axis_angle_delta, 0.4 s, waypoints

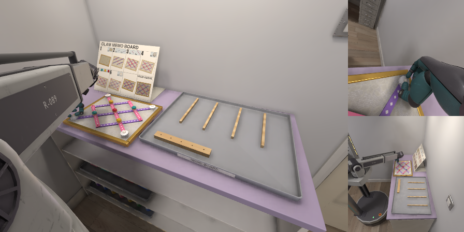R 406 535 28, 0 1 -100, -78 62 1, 0, tips 18 34 103, 18 62 104, 6 36 87, -9 31 79, -18 33 70. Base. Camera 132 -172 458, 69 42 -58, 51 -86 -1

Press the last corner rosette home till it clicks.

position: 0.0 0.0 -1.0; rotation: -0.82 -0.22 0.53 0.1; gripper: 0.2; thumb: 0.0 0.0 0.1; index: 0.0 0.0 0.0; middle: 0.0 0.0 0.0; ring: 0.0 0.0 -0.1; little: 0.0 0.0 0.1
base: 0.0 0.0 0.0
